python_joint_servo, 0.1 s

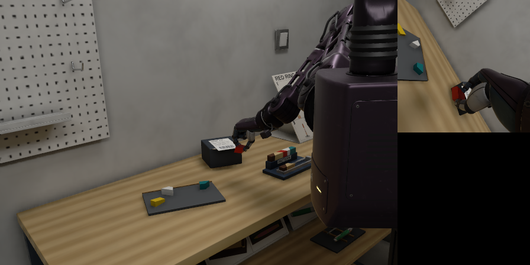R joints 40 129 -91 138 -13 -44 115, 242 -499 120, 17 -34 -93, 84 -44 31, 6, tips 13 27 104, 13 54 105, 5 37 53, -9 35 48, -18 35 43. Torso joints 660. Base. Camera 239 552 481, 12 -95 -28, -99 -11 -5
arm.servo_j([0.690, 2.245, -1.587, 2.417, -0.230, -0.761, 2.003])
arm.gripper.move(0.006)
arm.move_thumb(0.013, 0.027, 0.104)
arm.move_index(0.013, 0.054, 0.105)
arm.move_middle(0.005, 0.037, 0.053)
arm.move_ring(-0.009, 0.035, 0.048)
arm.move_little(-0.018, 0.035, 0.043)
torso.move(0.660)
base.move(0.000, 0.000, 0.000)

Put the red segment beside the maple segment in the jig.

arm.servo_j([0.650, 2.361, -1.664, 2.351, -0.206, -0.608, 2.055])
arm.gripper.move(0.000)
arm.move_thumb(0.014, 0.037, 0.101)
arm.move_index(0.015, 0.043, 0.102)
arm.move_ring(-0.009, 0.035, 0.047)
